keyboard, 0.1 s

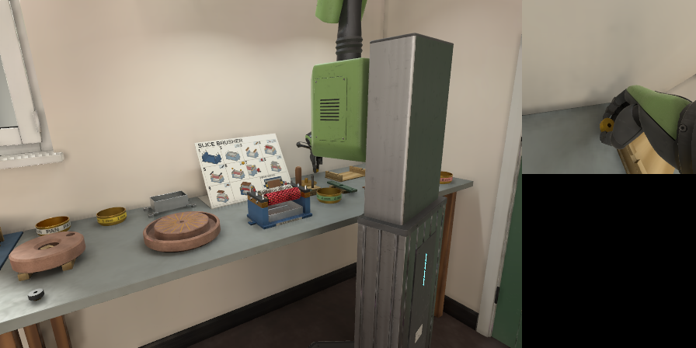R 282 397 1595, 3 100 0, 32 -1 95, 22, tips 15 29 124, 24 65 125, 6 67 125, -10 42 57. Base. Camera 438, -1 25 97, 100 5 0

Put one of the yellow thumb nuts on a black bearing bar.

> r20 s2 x15
